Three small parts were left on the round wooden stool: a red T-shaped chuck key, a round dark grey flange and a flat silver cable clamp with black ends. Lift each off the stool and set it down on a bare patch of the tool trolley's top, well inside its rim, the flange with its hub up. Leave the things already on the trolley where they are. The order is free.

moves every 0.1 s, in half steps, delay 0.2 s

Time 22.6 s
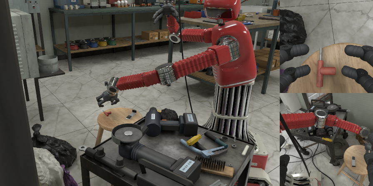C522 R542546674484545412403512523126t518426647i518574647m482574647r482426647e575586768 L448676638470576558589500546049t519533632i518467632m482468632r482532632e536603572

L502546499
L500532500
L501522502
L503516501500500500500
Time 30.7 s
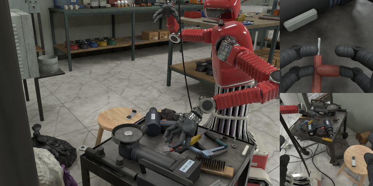C522 R542546674484545412403512523126t518426647i518574647m482574647r482426647e574586768 L534657487438575478466500594022t518519630i518481631m482475632r482525632e650592509

hold
hold
hold
hold
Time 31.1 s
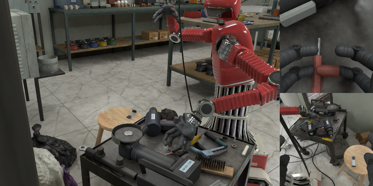C522 R542547674484545412403512523126t518426647i518574647m482574647r482426647e575586768 L534661487438575478466500594022t518519630i518481631m482475632r482525632e649594509

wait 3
Lt500504500i500496500m500529480r500471480
Lt500508500i500493500m500526482r500474482
Lt500511501i500490500m500522484r500478484
Lt500510502i500489501m500519487r500481487
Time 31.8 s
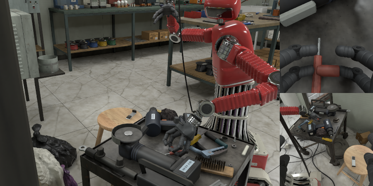C522 R542546674484545412403512523126t518426647i518574647m482574647r482426647e575586768 L534661487438575478466500594025t518521630i518479631m482474632r482525632e649594509

Lm500518489r500482489
Li500495501m500517490r500483491
Lm500516491r500485492
Lm500515492r500486493
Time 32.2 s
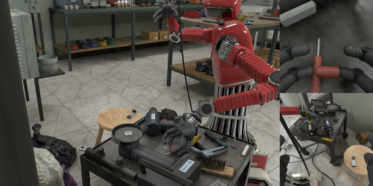C522 R542546674484545412403512523126t518426647i518574647m482574647r482426647e575586768 L534661487438575478466500594047t518532632i518468631m482474629r482526629e649594509

Lm500514494r500487494
Lm500513495r500488495
Lm500512496r500489496
Lm500510497r500491497
Lm500509497r500492498
Lm500508498r500493499
